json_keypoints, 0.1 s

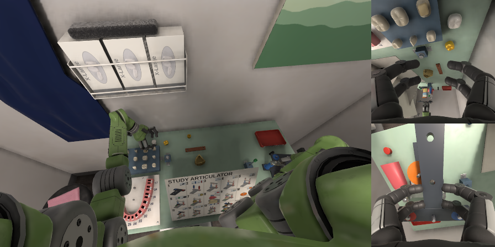R 245 -565 964, 1 0 -100, 17 99 0, 30, tips 18 -24 130, 18 22 129, -18 23 130, -18 -23 130. L 491 135 938, -13 -49 -86, 97 -26 0, 49, tips 18 32 130, 18 -32 131, -18 -32 130, -18 32 131. Base. Head -7 56. Camera 102 -10 1677, 56 -7 -83, -12 -99 0
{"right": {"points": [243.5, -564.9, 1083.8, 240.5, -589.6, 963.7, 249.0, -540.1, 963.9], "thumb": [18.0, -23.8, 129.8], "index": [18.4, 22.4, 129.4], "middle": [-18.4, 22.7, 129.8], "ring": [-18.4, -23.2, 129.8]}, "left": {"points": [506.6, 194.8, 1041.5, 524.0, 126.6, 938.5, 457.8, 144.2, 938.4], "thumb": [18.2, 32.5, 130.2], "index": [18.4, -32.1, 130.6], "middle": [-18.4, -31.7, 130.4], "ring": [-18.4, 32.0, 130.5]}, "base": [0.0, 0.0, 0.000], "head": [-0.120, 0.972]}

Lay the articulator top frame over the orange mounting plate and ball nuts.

{"right": {"points": [239.7, -566.3, 1080.9, 237.0, -583.4, 960.8, 242.7, -548.4, 960.9], "thumb": [18.2, -11.5, 123.9], "index": [18.4, 2.3, 118.7], "middle": [-18.4, 1.4, 118.1], "ring": [-18.4, -1.4, 118.8]}, "left": {"points": [507.2, 194.7, 1041.2, 524.5, 126.6, 938.1, 458.2, 144.2, 938.1], "thumb": [18.2, 32.4, 130.2], "index": [18.4, -32.2, 130.5], "middle": [-18.4, -31.8, 130.3], "ring": [-18.4, 31.7, 130.4]}}
